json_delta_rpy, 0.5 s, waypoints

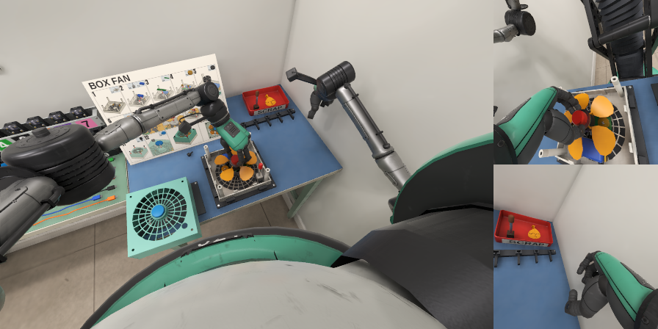R 491 -365 965, 1 1 -100, 81 -59 0, 20, tips 17 22 106, 17 72 108, 6 43 75, -10 40 66, -21 39 60. L 413 -72 898, 0 0 -100, 78 63 0, 28, tips 15 -27 124, 24 -70 125, 6 -70 126, -10 -42 56, -22 -41 51. Base. Head -15 59. Camera 72 -19 1435, 49 -13 -86, -26 -97 0

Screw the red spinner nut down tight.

{"right": {"position": {"x": 0.0, "y": 1.1, "z": 0.4}, "rotation": {"roll": -0.1, "pitch": 0.0, "yaw": 0.0}, "thumb": {"thumb_x": -0.1, "thumb_y": 0.0, "thumb_z": -0.1}, "index": {"index_x": -0.5, "index_y": 0.5, "index_z": -0.5}, "middle": {"middle_x": 0.0, "middle_y": 0.0, "middle_z": -0.8}, "ring": {"ring_x": -0.1, "ring_y": 0.0, "ring_z": -0.6}, "little": {"little_x": -0.6, "little_y": 0.2, "little_z": -0.7}}, "left": {"position": {"x": -1.7, "y": 2.0, "z": -0.2}, "rotation": {"roll": -0.1, "pitch": 0.2, "yaw": 54.6}, "grip": 0.40, "thumb": {"thumb_x": 0.1, "thumb_y": 5.4, "thumb_z": -0.1}, "index": {"index_x": -1.0, "index_y": -5.0, "index_z": 0.0}, "middle": {"middle_x": 0.0, "middle_y": -4.1, "middle_z": -0.9}, "ring": {"ring_x": 0.0, "ring_y": 1.3, "ring_z": 6.2}, "little": {"little_x": 0.9, "little_y": 2.3, "little_z": 5.2}}, "base": {"forward": 0.1, "left": 0.0, "turn_left": 0.0}}
